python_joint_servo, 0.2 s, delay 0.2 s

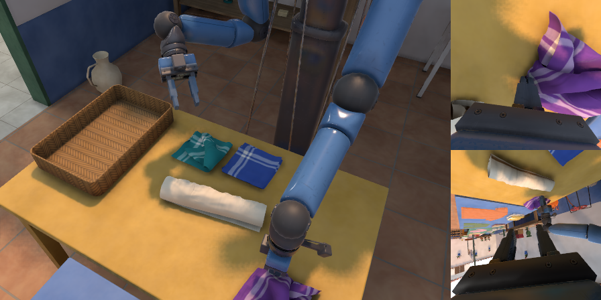R joints 27 -20 131 55 -88 -63, 409 -180 260, 59 61 -52, -72 69 0, 43. L joints -4 30 45 0 -75 -80, 592 182 13, 0 0 -100, 99 11 0, 2. Torso joints 763. Base. Camera 974 233 810, -61 -32 -72, -48 88 2
right.servo_j([0.471, -0.343, 2.293, 0.956, -1.531, -1.097])
right.gripper.move(0.043)
left.servo_j([-0.064, 0.531, 0.782, 0.004, -1.313, -1.396])
left.gripper.move(0.002)
torso.move(0.763)
base.move(0.000, 0.000, 0.000)

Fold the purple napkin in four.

right.servo_j([0.473, -0.344, 2.295, 0.957, -1.532, -1.098])
left.servo_j([-0.064, 0.433, 1.062, -0.002, -1.428, -1.402])
left.gripper.move(0.001)
